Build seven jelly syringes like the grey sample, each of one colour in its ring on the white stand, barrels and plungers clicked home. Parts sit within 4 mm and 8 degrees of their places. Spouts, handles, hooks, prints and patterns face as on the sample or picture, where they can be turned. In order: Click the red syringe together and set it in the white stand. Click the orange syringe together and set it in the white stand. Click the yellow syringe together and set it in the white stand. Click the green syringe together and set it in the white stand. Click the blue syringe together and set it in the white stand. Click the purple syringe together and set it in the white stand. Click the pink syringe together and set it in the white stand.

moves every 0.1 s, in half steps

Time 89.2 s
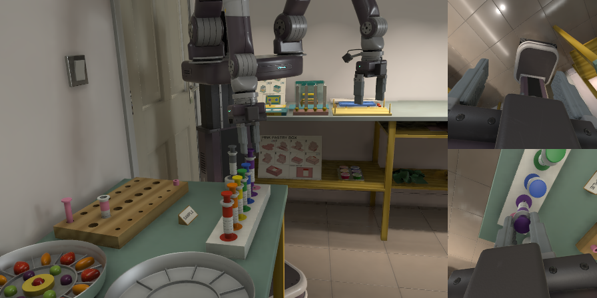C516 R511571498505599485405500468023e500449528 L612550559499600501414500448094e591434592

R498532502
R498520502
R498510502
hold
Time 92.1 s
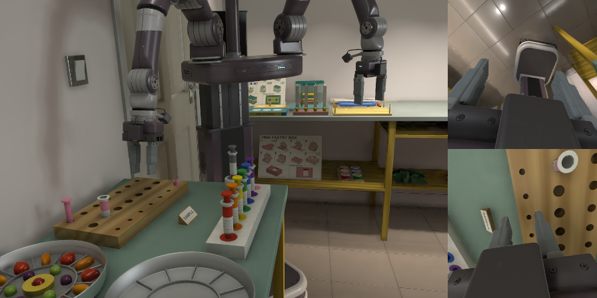C516 R438576479493598482407500537035e455459523 L612550559499600501414500448094e592434592

R393510470497520503500
R393510470497518503500
R393510470497518505500
R395510470497518505500
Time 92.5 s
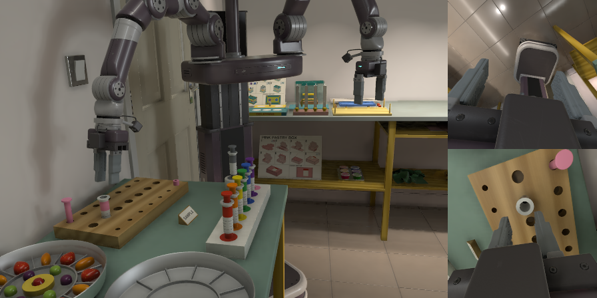C516 R416578472490598482412500548035e444468523 L612550559499600501414500448094e592434592

R399512469497516503500
R406514471497514503500
R417514475497510505500
R439510483497508505500
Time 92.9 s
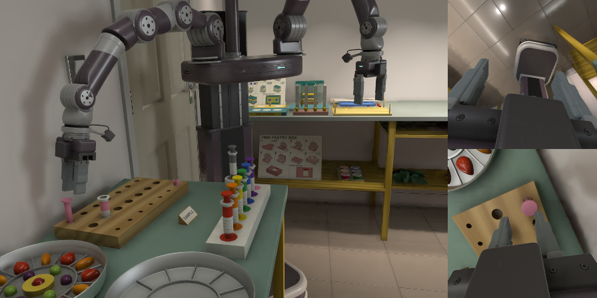C516 R399581466488597481417500555035e436483524 L612550559499600501414500448094e592434592

R463508490
hold
R496500501
hold
hold
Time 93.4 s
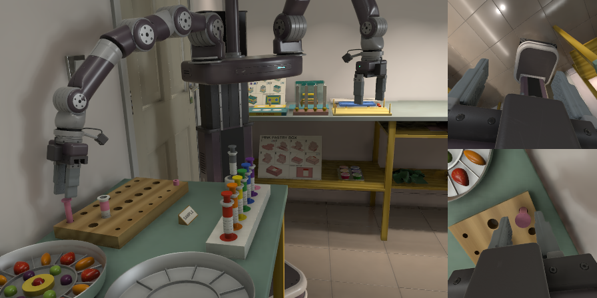C516 R395583465486597481418500557035e435488524 L612550559499600501414500448094e592434592

R500514500
R500528500
R502524502
R500508502
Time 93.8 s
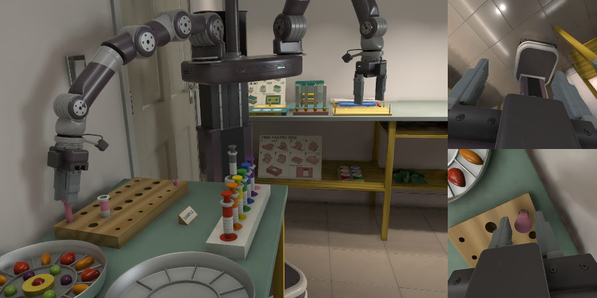C516 R394587464486597481418500557035e435494524 L612550559499600501414500448094e592434592

hold
hold
R501496504500502500481
hold
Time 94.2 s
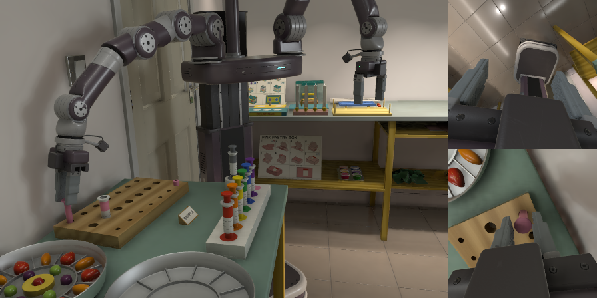C516 R394587464486597481418500557024e435494524 L612550559499600501414500448094e592434592

hold
hold
R502492502
R502466502
R503438503
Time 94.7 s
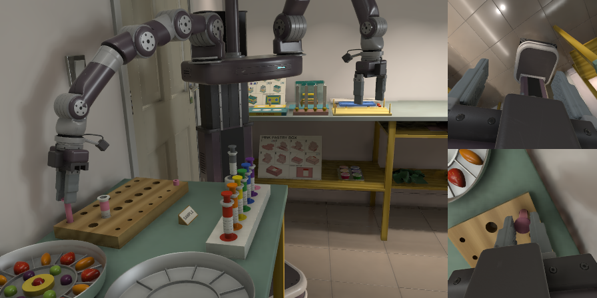C516 R394585464486597481418499557023e435491524 L612550559499600501414500448094e592434592

R518428506500496500500
R537432510500494498500
R552430521500494498500
R559424534500494498500
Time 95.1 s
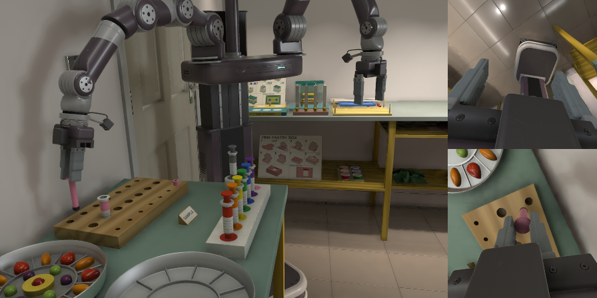C516 R399573465487597480417500555023e437472525 L612550559499600501414500448094e592434592

R566438533500492500500
R571462523502490500500
R557488508502490498500
R538502498
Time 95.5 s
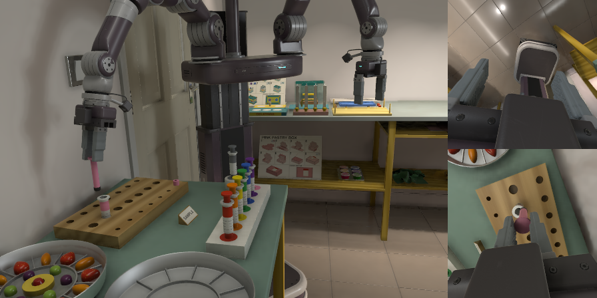C516 R413562471488597479413500550023e444458526 L612550559499600501414500448094e592434592

R520506496500496498500
hold
hold
hold
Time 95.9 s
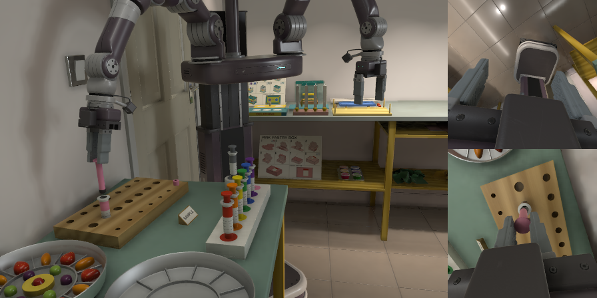C516 R416564470489597478412501548023e445459526 L612550559499600501414500448094e592434592

hold
hold
R499510504
R499522506
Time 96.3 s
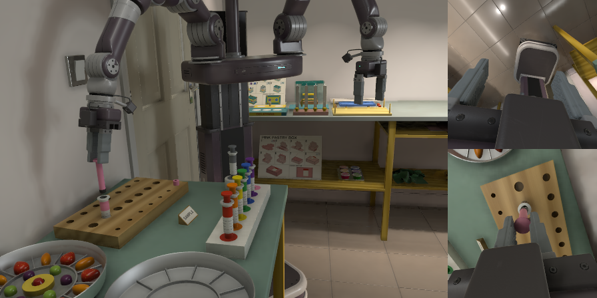C516 R416564470489597479412501548023e445459526 L612550559499600501414500448094e592434592

R499540506
R500554502
R502570502
R502578502
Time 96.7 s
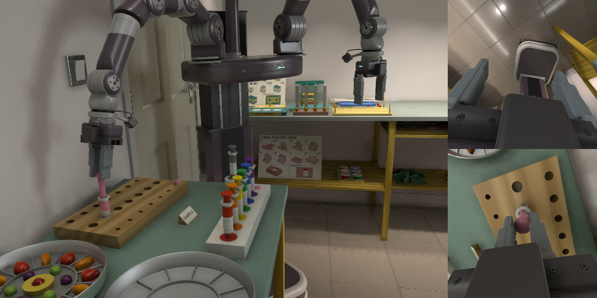C516 R416576470489597479412501548023e443468524 L612550559499600501414500448094e592434592

R503568503
R503552505
R505534505
R509540512
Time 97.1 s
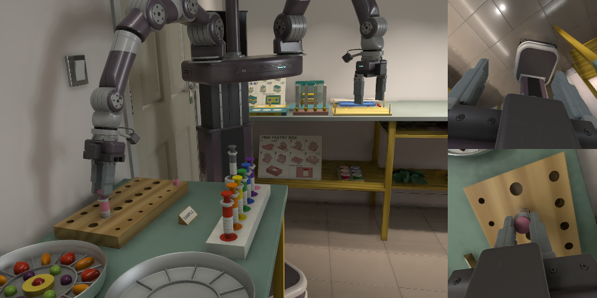C516 R416584470487597477412500548023e443476522 L612550560499600500414500448094e592434591

R506544511
hold
hold
R504516507
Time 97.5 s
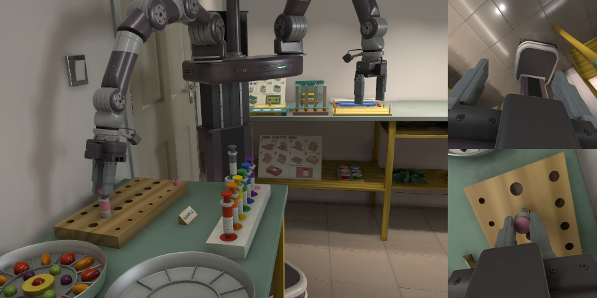C516 R416584470487596476412500548023e443477522 L612550560499600500414499448094e592434591

R501486506
R500460500
R500436502
R518438525
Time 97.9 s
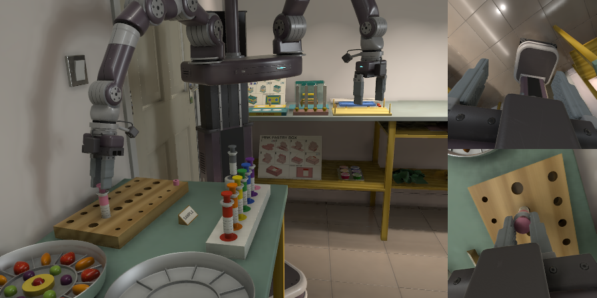C516 R416578469489597479412500548023e444470523 L611550559500600501414500448094e591434592

R535454548500498500500
R552472569
R561480581500496500500
R567486590500496500500
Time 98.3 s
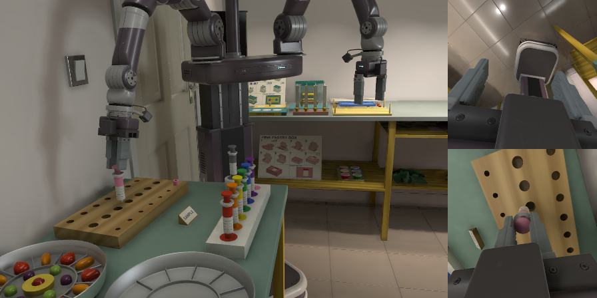C516 R425571482488597478412500547023e448457528 L612550559499600501414500448094e592434592

R569488591502494500500
R571490593502494498500
R571490593502494498500
R571492593500494500500
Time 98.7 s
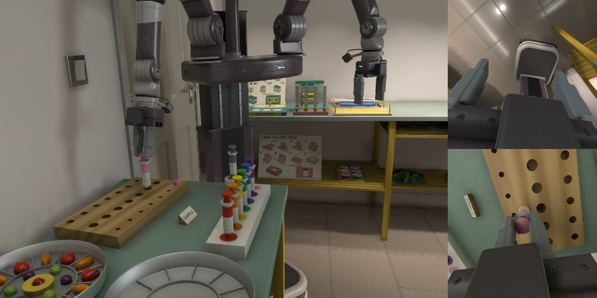C516 R438569501489597478410500544023e453448534 L612550559499600501414500448094e592434592

R569494591500492500500
R563498584502492500500
R557500574502492498500
R540504553
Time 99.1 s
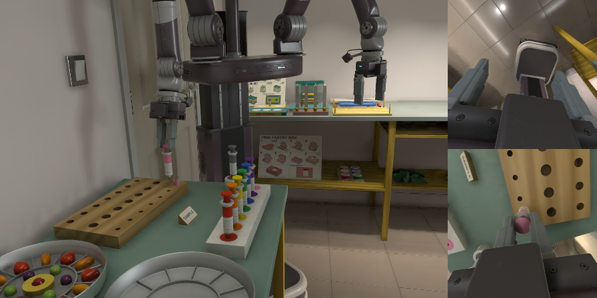C516 R451569518490597477408500539023e459444538 L612550559499600501414500448094e592434591

R526508533500496500500
R510506516
hold
hold
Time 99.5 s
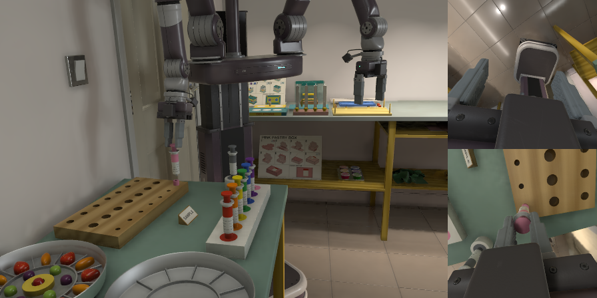C516 R454570522490597477407499537023e460445538 L612550559499600501414500448094e592434591

hold
R501498504
R500500502
R498510502
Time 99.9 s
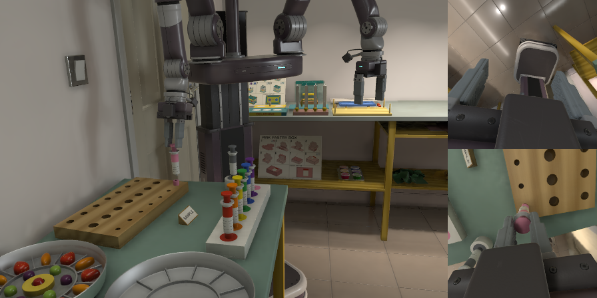C516 R454570522490597477407499537023e460445538 L612550559499600501414500448094e592434592

R497522503
R497526505
R499522504
R500518502
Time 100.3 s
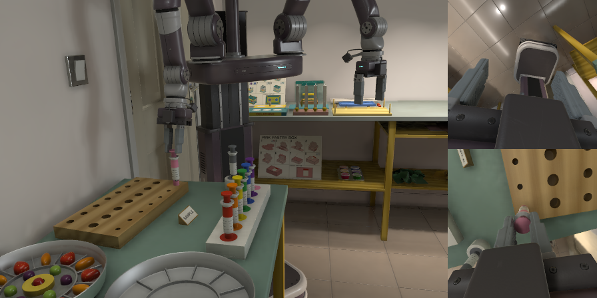C516 R454575522490597477407499537023e459450536 L612550559499600501414500448094e592434591

R500522502
R500528502
R498532500502500498500
R498532500
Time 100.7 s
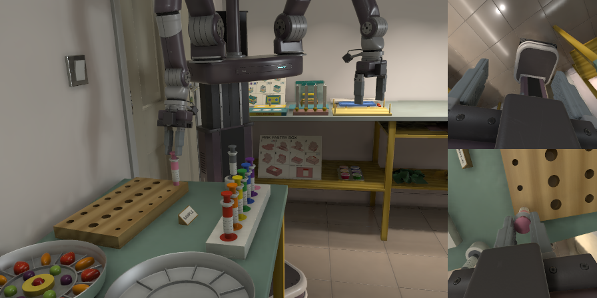C516 R454576522490597476407499537023e458452535 L612550560499600500414500448094e592434591

hold
hold
R501506504
R501486506
